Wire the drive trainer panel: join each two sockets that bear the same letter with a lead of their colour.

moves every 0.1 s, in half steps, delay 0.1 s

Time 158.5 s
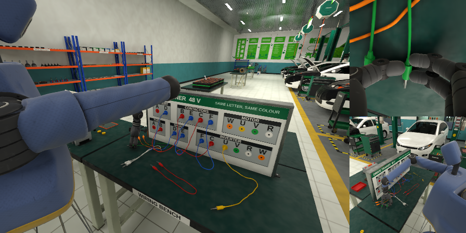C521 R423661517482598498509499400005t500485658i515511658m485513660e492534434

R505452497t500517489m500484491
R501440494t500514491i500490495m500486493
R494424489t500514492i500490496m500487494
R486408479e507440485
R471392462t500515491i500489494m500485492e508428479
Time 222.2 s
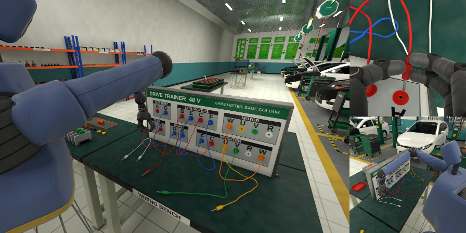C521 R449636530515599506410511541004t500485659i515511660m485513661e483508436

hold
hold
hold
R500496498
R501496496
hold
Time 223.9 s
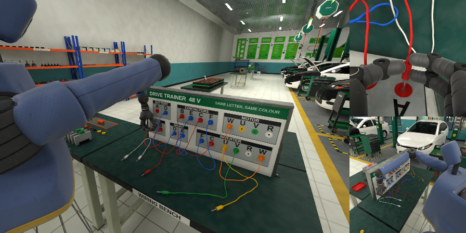C521 R453637537514599506411510545004t500485659i515511660m485513661e481511438

R502494502
R501490504t500516490i500489494
R503490507t500518488i500487493m500483491
R504492509t500517489i500489493m500484491e491496504
R508492512t500519487i500487492m500483490
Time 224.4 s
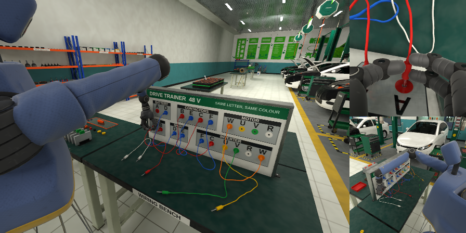C521 R454636538514599505411510545004t500485660i515511660m485513661e480511438

R509494516502500498500t500520486i500486492m500481489
R509498518t500521485i500485491
R514496521
R517498526
R514498523
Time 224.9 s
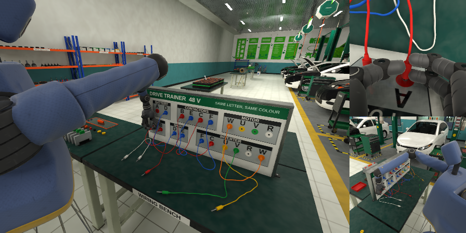C521 R456635541514599506411510545004t500485660i515511659m485513661e477512440

R512498521
hold
R513498519
hold
hold
R506498509500500500500t500519487i500487493m500483490
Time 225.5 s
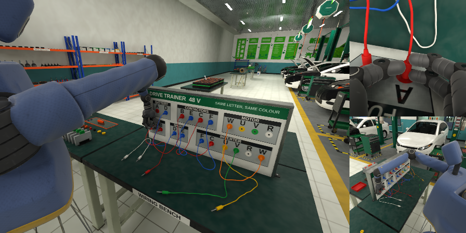C521 R456635542514599506411510545004t500485660i515511659m485512661e477512441

R500498500t500508494i500497497m500494495
R498496498t500495499i500508500m500506498
R498496498t500491501i500511501m500510499
R495490493t500490501i500512502m500510500
R489484484t500494500i500506501m500509501
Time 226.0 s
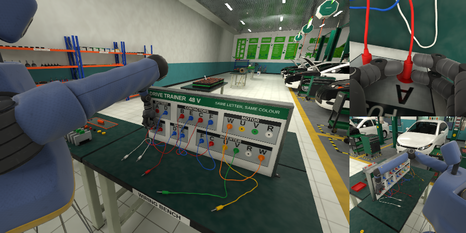C521 R457635542514599505411510545017t500479659i515519659m485519660e478512440

R483478472500498500500t500498499m500504500
R478474459500494500500t500500499m500500499
R472468444502480502500m500498500
R468462433502464502500e542448453
R469458420502442502500
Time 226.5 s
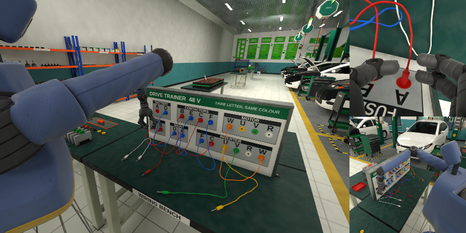C521 R450628530513599509405509531025t500475658i515523660m485523660e486502432

R470462415500424502500
R477468410499414504500
R483474411501412504500e560454422
R491482411501410506500e556460421
R496488407499410506500
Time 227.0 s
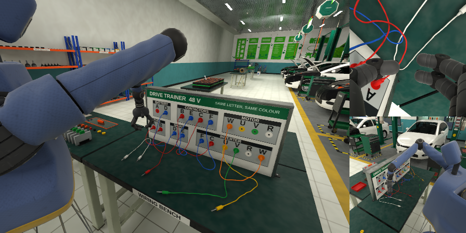C521 R445621509503599516407508464025t500475658i515523660m485522660e497489416

R504496407497410506500
R510502410497410504500e544480433
R513510413497412504500e534482441
R519516416497412504500e526484450
R523522417495410505500e520486461
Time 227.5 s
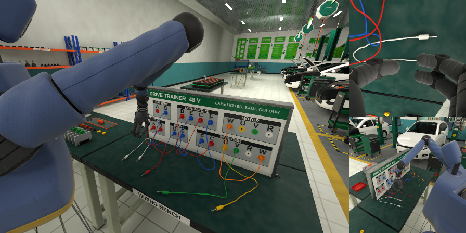C521 R447622484488599511465506407025t500475658i515523660m485522660e509481397

R524524419495410503500e510484471
R528530422496412501500e501484484
R527534424496412501500e493484496
R528536428496412501500e484482507
R528540428496414499500e478484516
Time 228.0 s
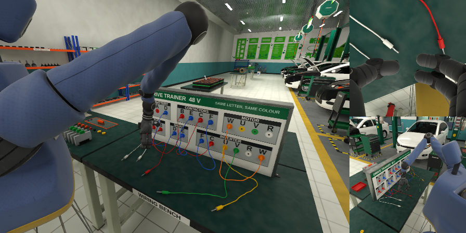C521 R456631460484599493553502415025t500475658i515523660m485522660e509474391

R529552424496426499500e502514509
R531562425496442499500e545562490
R526566440498464500500e560586483
R518562459498484498500e544572492
R506546479e524554503
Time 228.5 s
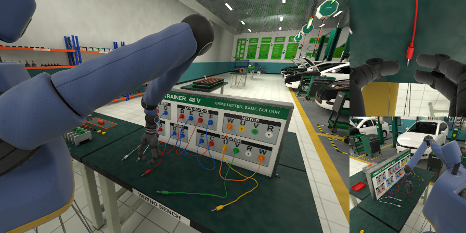C521 R464648443489598485585501448025t500476658i515523660m485522660e518487389

R497528493e518542503
R496512501
hold
hold
hold
R498498500
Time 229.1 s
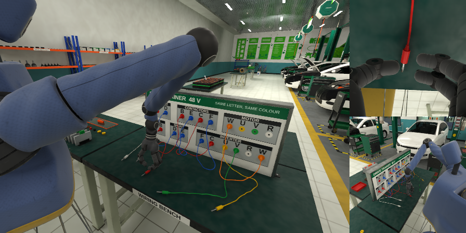C521 R464652442490598485585500448025t500476658i515523660m485522660e520492389

hold
R496498501
R495498503
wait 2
R498498500
R498500500
R498506502
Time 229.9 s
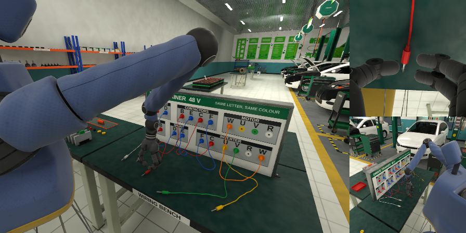C521 R464652442490598485585500448025t500476658i515523660m485522660e520493390

R497514506
R497522506
R497526504
R498526502e509534506
R500522502t500504500i500496500m500496500e515538499
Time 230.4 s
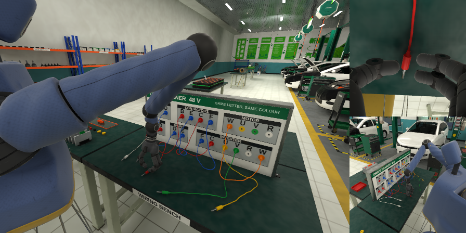C521 R464657443490598484585500448025t500476658i515523660m485522660e521499392

R498518500t500505500i500495500m500495500e510530500
R496514499i500495500m500495500e508522500
R496510501t500503500i500495500m500495500e504514503
R498508502t500503500i500496501m500495500
Rt500503500i500497501m500495500
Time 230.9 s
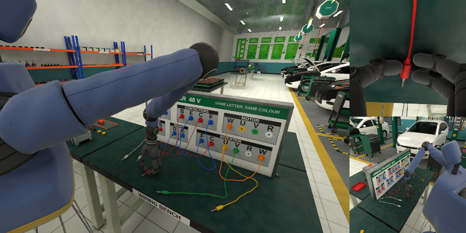C521 R464661443490598485585500448014t500480658i515517659m485517660e522503392

Rt500504500i500497502m500495500
Rt500499500m500499500
Rt500502498i500500501m500497498
Rt500511494i500494498m500491495
Rt500518490i500489495m500485492
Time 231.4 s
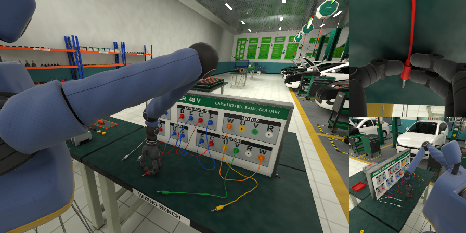C521 R464662443491598485585500447009t500482658i515513658m485513660e522503392

Rt500519489i500487494m500484491
R496494501t500518488i500487494m500483491
R498484502500500500500t500518488i500487494
R502476502t500517489i500487494
R501470504500502500500t500514491i500490496m500486493
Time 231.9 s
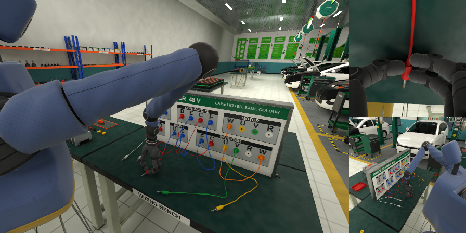C521 R464661443491598485585500447005t500485658i515512658m485512660e522502392

R500460508500506500500t500514492i500491496
R502450513500512500500
R503436517500528500500
R502424523500546500500e508468459
R496420530500564500500t500515491i500489495m500486492
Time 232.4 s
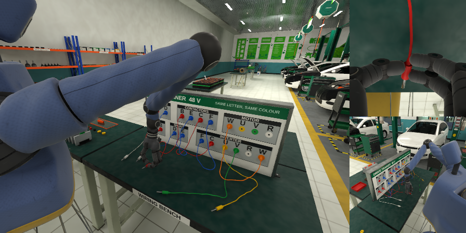C521 R465649446489599487578500438005t500485659i515512659m485512661e523495386

R493422537500578500500t500517489i500488494m500484491
R490434549500584500500t500519488i500486493m500483490
R488450561498584500500t500520487i500486492m500482489e508508491
R494474574498584498500e504520511
R502490584500584498500e504534519
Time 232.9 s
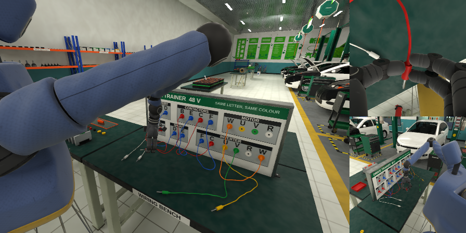C521 R464630458484599497519500402005t500485659i515512659m485512661e526491377

R512490582500586498500e505534517
R519478577500586498500e504524513
R514462572500586498500e497514516
R507454569500586498500e492506521
R497448569500586498500e484500531
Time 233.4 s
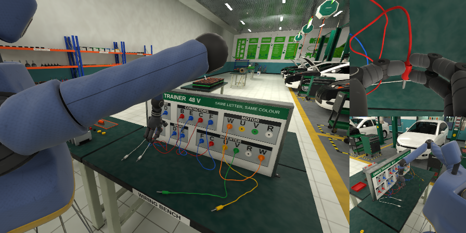C521 R468624481488599509436499423005t500485659i515512659m485512661e525497384

R490446569498586498500e475496542
R482448570498586498500e467494553
R479450567498584498500e462494558
R474450570498584498500e455494564
R469450573498582498500e445494573
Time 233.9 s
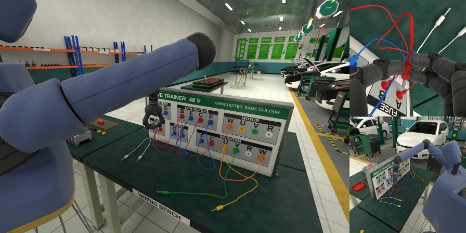C521 R466611498497599513401499485005t500485659i515512659m485512661e518495395

R465454577500566498500e431472572
R466458579500546498500e421456568
R472466570500524500500e436470555
R483476558500510500500
R494486540
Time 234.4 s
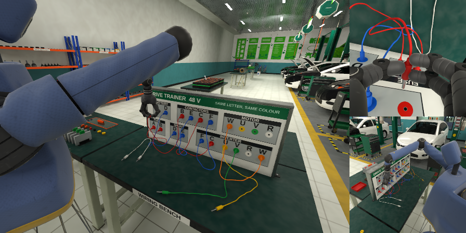C521 R458600518505599511407500537005t500485659i515512659m485512661e500488412

R501492525t500517489i500488494m500484491
R500496510t500514491i500490495m500486493
hold
R496498499502498498500
hold
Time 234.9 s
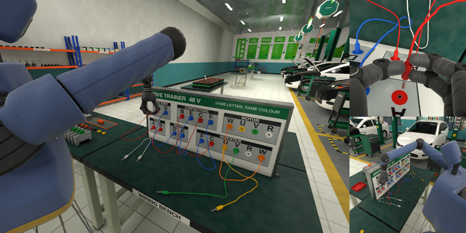C521 R458598525505599511408500539005t500485659i515512659m485512661e496488417

hold
hold
R505494505500504500500
R510492512500506500500
R511492518500506502500
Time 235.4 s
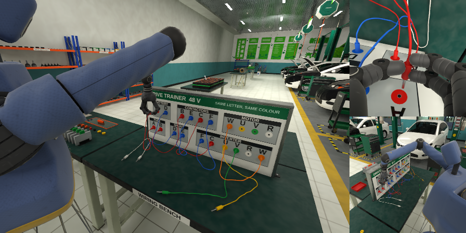C521 R459598526505599512408500540005t500485659i515512659m485512661e495488417

R510494520
R511500518500502500500
R509504516
R509502518
R510498520500500498500
